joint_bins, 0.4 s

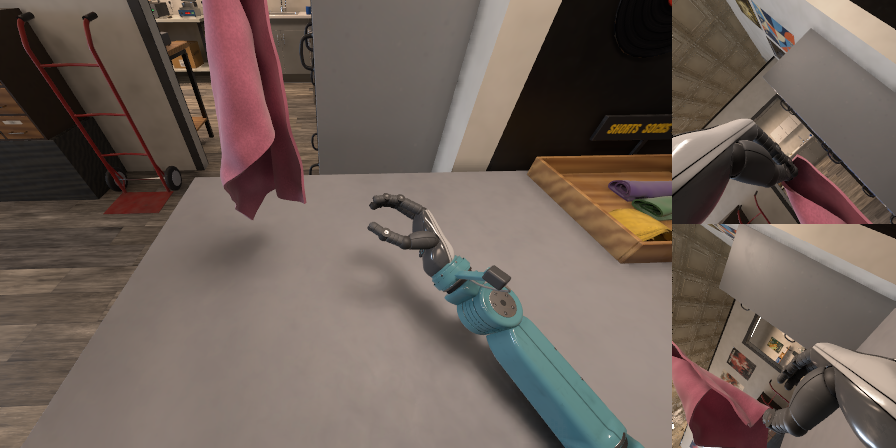R joints 19 27 -24 114 120 -10 5, 519 -70 996, 15 95 26, 97 -19 14, 40, tips 15 20 124, 21 74 125, 5 75 125. L joints 131 30 -67 106 45 -96 66, 559 114 1335, 71 2 -71, -71 -3 -71, 0, tips 11 -47 124, 21 -44 123, 1 -52 126. Torso joints 226. Base. Head 0 43. Camera 185 0 1285, 73 0 -68, 0 -100 0

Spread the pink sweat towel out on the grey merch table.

130 134 128 130 127 128 129 106 128 128 128 128 128 128 128 128 128 127 129 130 129 129 130 127 0 128 128 128 128 128 128 128 128 128 128 128 128 128 128 128
